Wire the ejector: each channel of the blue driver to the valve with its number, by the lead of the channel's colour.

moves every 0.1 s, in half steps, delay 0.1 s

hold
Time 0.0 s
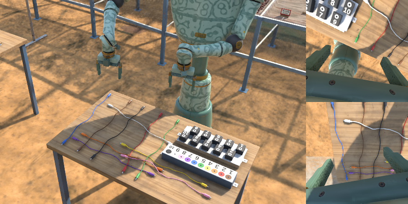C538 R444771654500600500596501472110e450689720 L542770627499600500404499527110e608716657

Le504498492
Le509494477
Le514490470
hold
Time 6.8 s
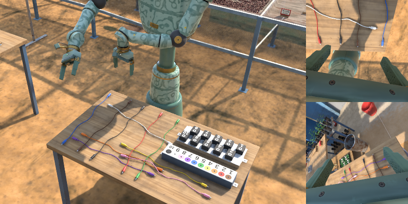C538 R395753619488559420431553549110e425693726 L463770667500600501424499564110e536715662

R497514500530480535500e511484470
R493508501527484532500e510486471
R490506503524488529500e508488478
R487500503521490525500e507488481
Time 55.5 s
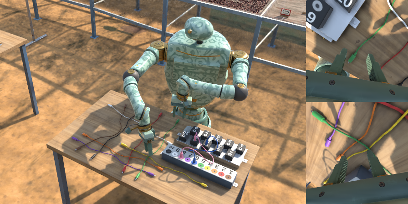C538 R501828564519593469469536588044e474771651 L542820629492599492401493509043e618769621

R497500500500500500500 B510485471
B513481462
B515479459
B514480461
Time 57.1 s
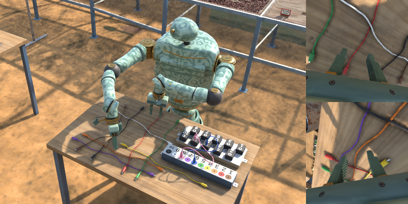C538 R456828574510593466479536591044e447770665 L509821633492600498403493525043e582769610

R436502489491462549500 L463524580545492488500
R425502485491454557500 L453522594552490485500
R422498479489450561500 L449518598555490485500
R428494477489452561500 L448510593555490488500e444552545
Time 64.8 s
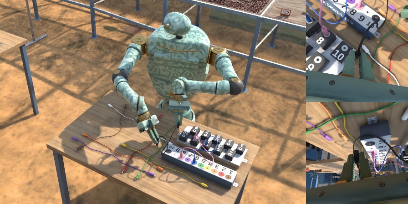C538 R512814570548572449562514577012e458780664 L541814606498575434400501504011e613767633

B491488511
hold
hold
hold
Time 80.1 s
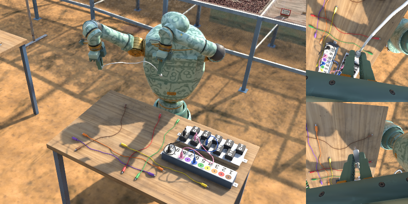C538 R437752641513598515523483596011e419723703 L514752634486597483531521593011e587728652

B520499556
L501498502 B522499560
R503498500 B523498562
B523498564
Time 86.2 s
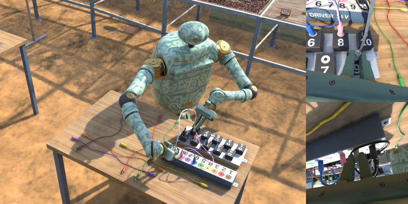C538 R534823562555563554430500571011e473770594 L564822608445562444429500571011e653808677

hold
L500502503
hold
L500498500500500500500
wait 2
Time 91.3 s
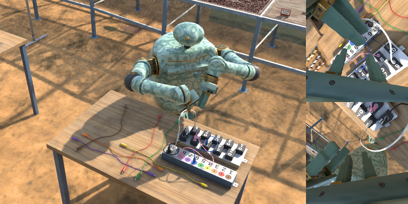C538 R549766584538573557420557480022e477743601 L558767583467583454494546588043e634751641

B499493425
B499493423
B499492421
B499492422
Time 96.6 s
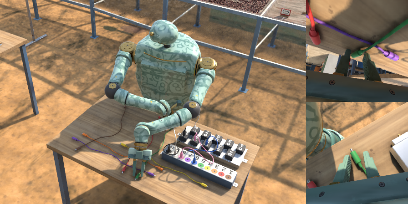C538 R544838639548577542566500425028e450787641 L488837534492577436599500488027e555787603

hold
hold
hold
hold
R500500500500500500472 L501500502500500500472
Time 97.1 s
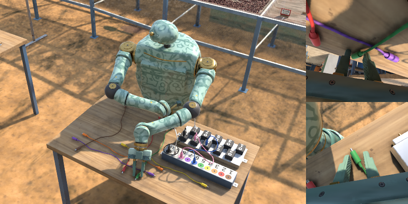C538 R544838639549576542566500425028e450787641 L488837534492576436599500488027e555787603

hold
hold
hold
R498494501 L501496502
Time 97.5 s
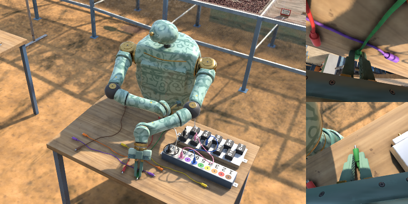C538 R544838639549576542566500425011e450787641 L487837534492576436599500488012e555787603

R497486500 L501486502
R497464497 L501464504
R497440497 L501438507
R496418498 L501414507
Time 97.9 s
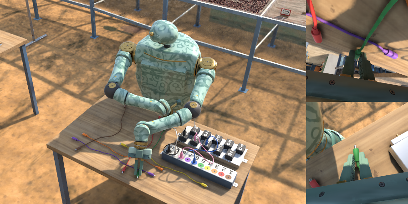C538 R543834638549576542566500425011e449785641 L488834534492576436599500488011e556785603

R496398498 L500396506e507446489
R497384500 L500384503e502438490
R496378501501502502500 L500378503500498500500e498438494
R493378501504504502500 L503378503501498502500
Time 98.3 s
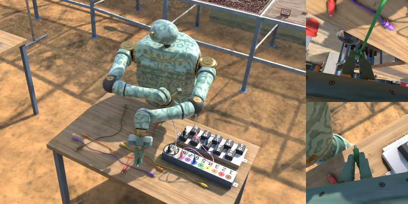C538 R542813638549577542566500425011e448773639 L488812535492576436599500488011e558775600

R489376499504504502500 L503376503503498503500
R486376499504506502500 L504378505503496503500
R484376500505508503500 L504378507501496504500
R479378500508510504500 L504378507502496506500
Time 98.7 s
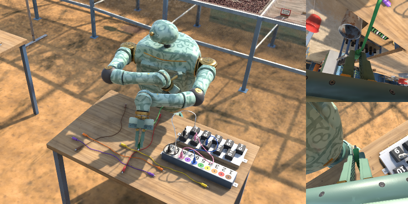C538 R540786637549576542563503422011e447758640 L488786536491577437599502489011e557762600

R475378498509512505500 L503382510504494507500
R471378496509514505500 L503384513505494509500
R466380494511516507500 L502384514505492509500
R460388492513520510500 L503392519505490512500
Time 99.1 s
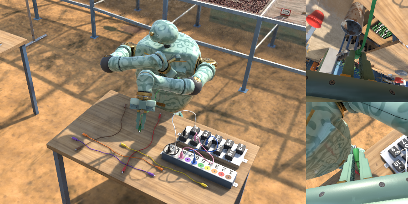C538 R534759637550576542555510417011e446743643 L489760538489579439599508493011e552747604

R450398490517526511500 L504404523506488516500
R436424486523534515500 L505432527510486521500
R416456481528544518500 L503466534513482525500
R399488475534550521500 L502500537516480528500e546506474
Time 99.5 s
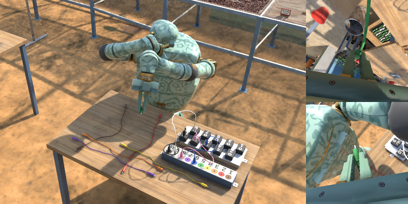C538 R523737634552574542536525410011e443730649 L490740543485581443598520502011e547734612

R389512470538556523500 L499524543520478533500e559528461
R394526466537558526500 L494536549521476535500e556538464
R400532464539560528500 L485538554520476536500
R407534461539560528500 L474538559521476537500
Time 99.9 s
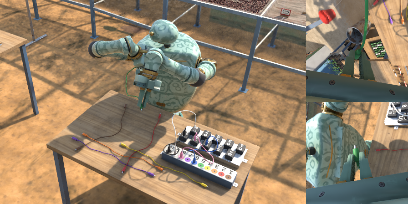C538 R500738628557572539492553415011e428731657 L489743552474583450588541522011e558738605

R413534453540560526500 L464538559522474536500
R419534447542562528500 L455534558522474536500
R421536449540562529500 L452532561521476537500
R421538449540562529500 L452530561521476537500
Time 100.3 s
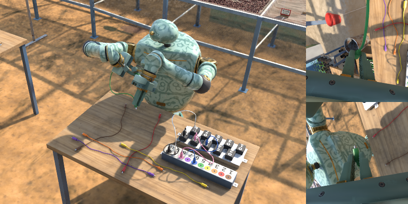C538 R480745618561571535448569450011e421733661 L482750565461581456568558546011e563745601

R419538447540562529500 L452528558521476537500
R421538449539560528500 L454524554520476536500
R423538452537556526500 L459520550518476534500
R435532460531548521500 L465516542516482528500
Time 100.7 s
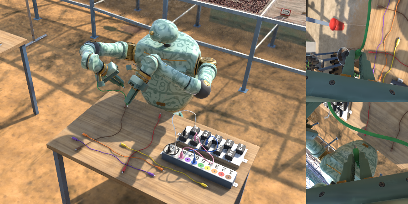C538 R462753607561574529423563502011e422734660 L472756577447574459540564565011e564752600

R456522472520534517500 L476510531512488521500
R474512485512520511500 L489506517507492512500
R492504494 L496500508
hold
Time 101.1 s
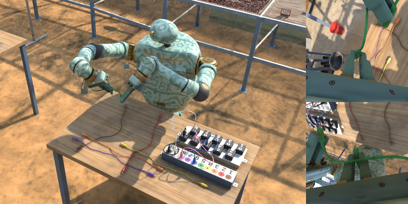C538 R451758601560576525421551534011e426734657 L466759584440569460522563575011e563756599

hold
hold
hold
hold
B500501502
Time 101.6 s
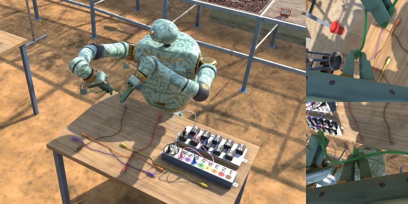C538 R451758600560576525421550535011e426734656 L466759584440569460522562575011e562756599

B501502510
B502504520
B503507531
B504510541
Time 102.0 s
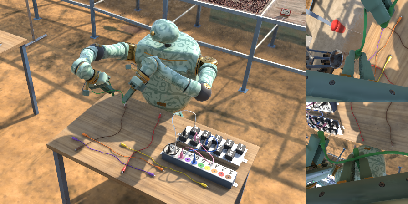C538 R455758597559576527420551532011e429734652 L470759582441569458520563576011e567755600

B505512550
B506513558
B507514565
B507516570
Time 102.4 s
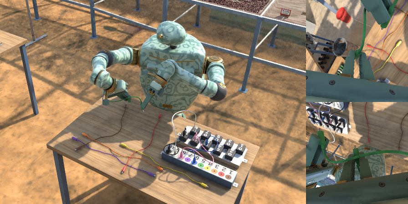C538 R478758583554576535416551520011e444734634 L496759570448569450508562578011e588755602

B507518575
R503498503 B507518578
B507518578
B507518578
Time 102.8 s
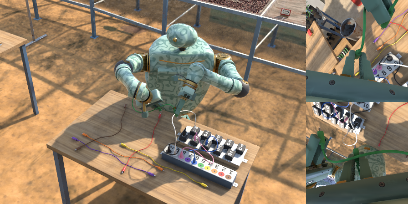C538 R516759569545576547414550501011e471734611 L536759560460569440490562578011e619756612

B507517576
B507517573
B506516568
B506514562
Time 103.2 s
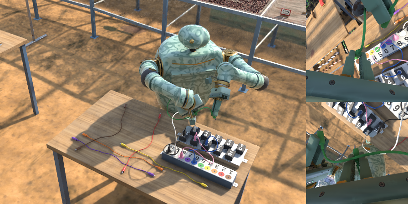C538 R557759564533576556416550481011e504734594 L579759560475569432473562573011e647756630

B505512555
B505511546
L498500501 B504509537
B503506527
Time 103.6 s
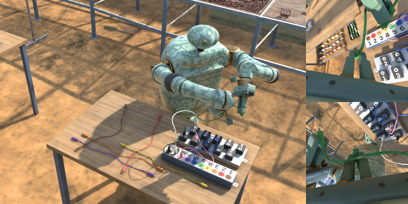C538 R588759567523576561420550466011e530734587 L610759566487569429461562567011e665756647

B502503517
hold
hold
hold
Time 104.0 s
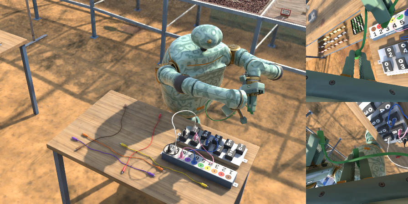C538 R597759568519576562422550462011e539734586 L620759569491569428457562565011e670756653

hold
hold
hold
R497500500500502500500 L497500503
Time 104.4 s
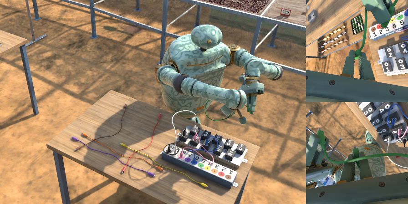C538 R597759568519576562422550462011e538734586 L619759569491569428457562565011e670756653

R488510495504510505500 L492512512501498507500
R473524486511522509500 L484528521504494515500
R453546472517538517500 L473550536506490526500
R437562459522550523500 L459568550508486535500
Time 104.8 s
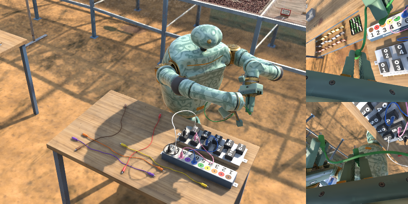C538 R594761567522575563418549471011e534737584 L618762571489569429452559565011e671758653

R429572453526558525500 L452578558511484541500
R427576447527562527500 L451580560512482542500
R427578444526564528500 L451578560512482542500
R429580440526562528500 L452576558512484542500
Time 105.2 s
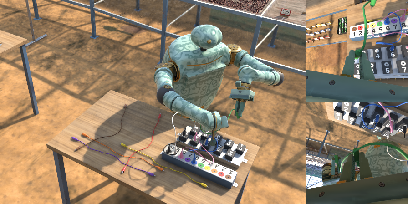C538 R580777556536567564407534517011e517748579 L608778583478569432430538561011e676769657

R433582442525556526500 L456578553511486541500
R439586446521550525500 L462578545508486535500e499590527
R457592461515540518500 L469584531506490526500
R472594476510528512500 L473586517505494519500
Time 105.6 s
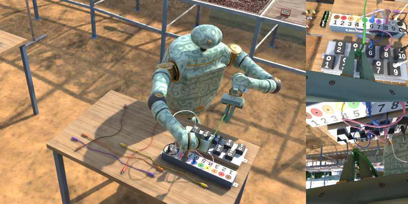C538 R565795544550564558420509559011e508759578 L599796594466566434416510554011e678786662

R495582497506516508500 L476578499502496512500
R513564513501508504500 L480562483500498506500
R518540519 L483540480
R514522517500502500500 L489524483
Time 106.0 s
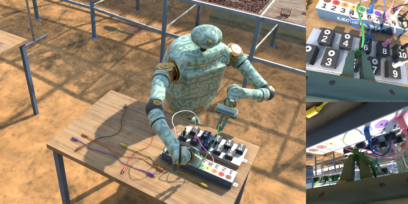C538 R563813542554564554429500571011e506768579 L594813594461564434414500551011e673801666

R508508509 L495510491
hold
hold
hold
hold
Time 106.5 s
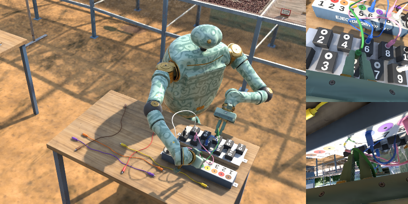C538 R565817544555564554430500571011e504770579 L592816592461564434414500551011e671803665

R501502502 L500504500
R503508500 L501516502
R503512500 L503520503
R501512502 L501516502
R501512502 L500514500
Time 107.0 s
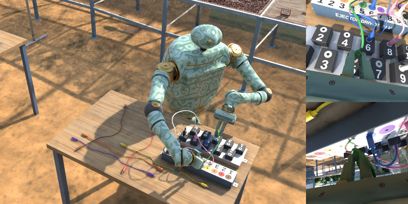C538 R565818544555564554430500571011e505770579 L593819592461564434414500551011e671805667

R500518500 L498518501
R500520500 L500522503
R500520500 L498524501
R500522500 L498524501
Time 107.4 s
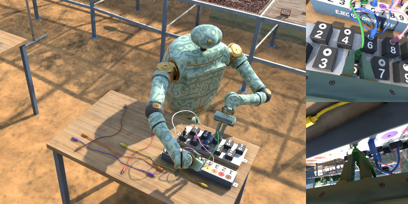C538 R565821544555564554430500571011e506772579 L593822592461564433414500550011e671807668

R500524500 L498522501
R500524500 L498524501
R500522500 L498528501
R500526500 L498530501
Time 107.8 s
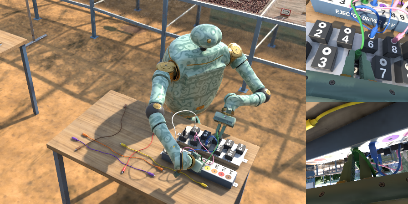C538 R565823544556563554430501571011e507773579 L593823592461562432414501550011e671808670

R500528500 L498532501
R500520500 L498524501
R500508500 L498510501
R500502500 L498504501
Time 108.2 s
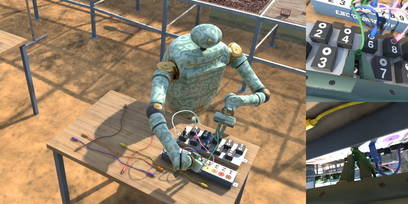C538 R565823544556562554430501571011e507774579 L593823592461561431414501550011e671809670

L498502501
R498500501
hold
hold
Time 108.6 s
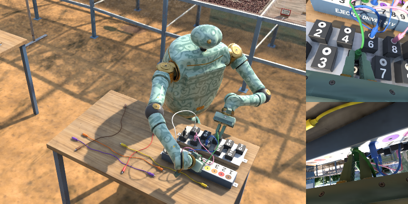C538 R565823544555564554430500571011e506773579 L593823592461563433414500550011e671808669

L500500500500500500500
hold
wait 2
R498500501500500500511 L500500500500500500532
hold
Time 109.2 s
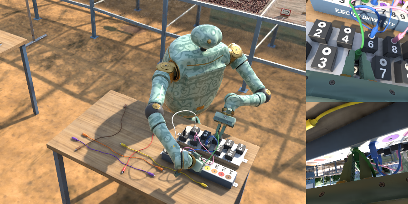C538 R565823544555564554430500571011e506773579 L593823592461564433414500551011e671808669

R500500500
R500500500
hold
hold
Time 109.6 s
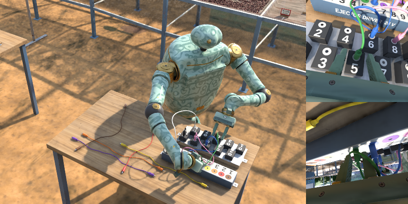C538 R565823544555564554430500571022e506773579 L593824591461564433414500551043e671808669

hold
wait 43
R497498500 L501498504
R495494497 L502496509
R488484489 L507490515502500499500
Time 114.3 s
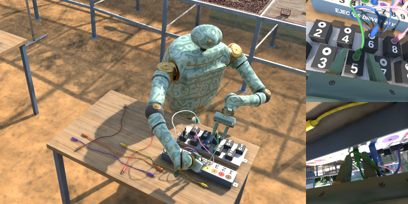C538 R565823544555564554430500571022e506773579 L593824592461564433414500551043e671808669

R477474475 L513480525
R466466469 L518472534
R462460470 L522466539
R460462474 L521468537
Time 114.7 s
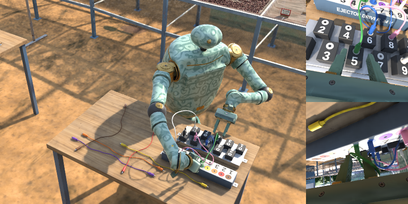C538 R561818539555564554430500571022e510771578 L596820597461564434414500551043e675806671

R470470483 L516476528
R484480490 L510484518
R492490496 L503492510
hold
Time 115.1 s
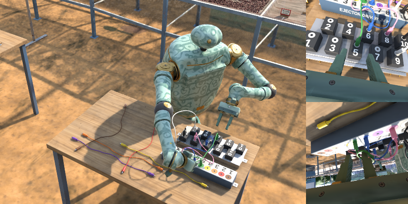C538 R554812535555564554430500571022e518769577 L599815603461564434414500551043e679803674

hold
hold
hold
L500498500
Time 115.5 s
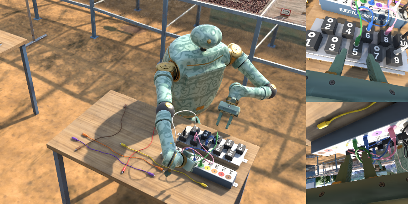C538 R554811535555564554430500571022e519770577 L599814603461564434414500551043e680803674

R498494501500500500522
R498484501 L500494500
R496470501 L500488500
R493452501498500501500 L501482502
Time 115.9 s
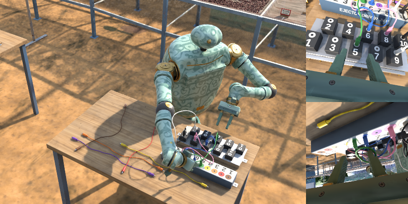C538 R554810535555564554430500571044e519769577 L599814603461564434414500551043e680802674

R495440504497500505500 L506474500503500497500
R505442509495502512500 L522462498509502489500
R516450513488506520500 L539452494517506483500
R528460518482508531500 L560440491525510474500
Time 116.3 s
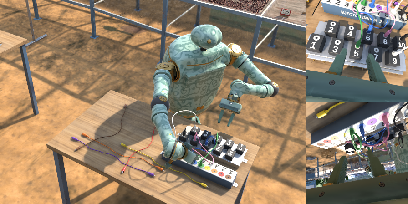C538 R553799535552568552430498572044e511760578 L602808603463568436414502551043e681796671

R536464522478510536500 L575430490531512469500
R536466522477512538500 L580426493533514467500
R532468523477512538500 L581424494533514467500
R528466521477512538500 L581420494531512469500
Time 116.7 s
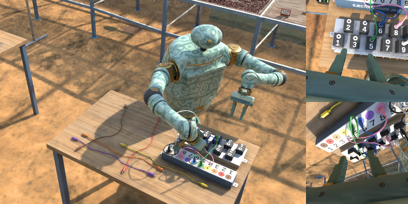C538 R560791539535586537437493577044e504750581 L617794601475586455420508560043e685771666

R525468521477510535500 L578418497530512470500
R521476519480510532500 L576420497527510470500
R517484517485508528500 L566432497524508475500
R512490511488506520500 L547450497517506483500
